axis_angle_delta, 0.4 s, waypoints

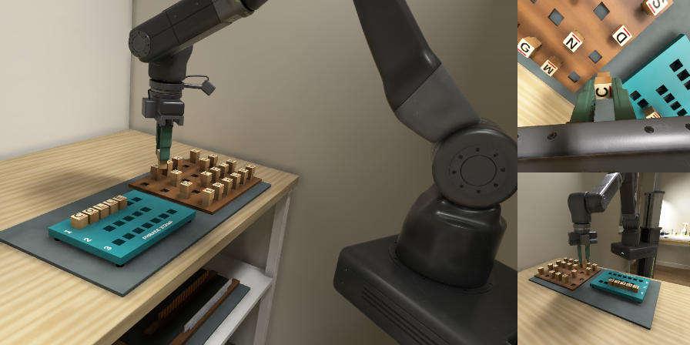R 555 297 113, 0 0 -100, -100 10 0, 19. Base. Camera -258 613 403, 77 -54 -34, -53 -84 13

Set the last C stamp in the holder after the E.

position: -5.4 7.8 -1.1; rotation: 0.01 0.01 1.00 33.8; gripper: 0.0
base: 0.0 0.0 0.0
